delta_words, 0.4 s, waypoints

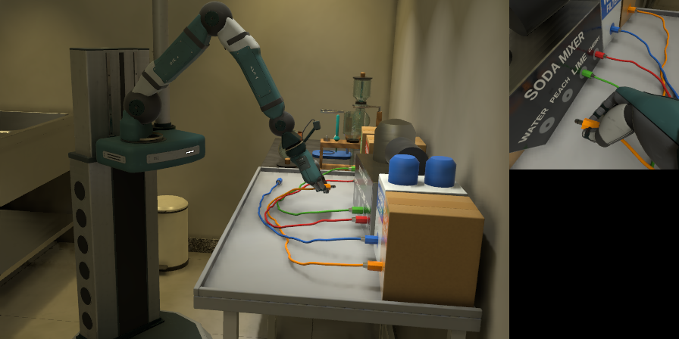R 223 454 1636, 54 66 52, 12 56 -82, 5, tips 15 34 124, 15 62 125, 7 45 62. Base. Camera 540, 0 24 97, 100 -2 0

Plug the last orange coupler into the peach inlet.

R right 38 down 26 near 36 tipaway 3 cw 8 tipleft 4 close 5t504536483i507466483m500501500
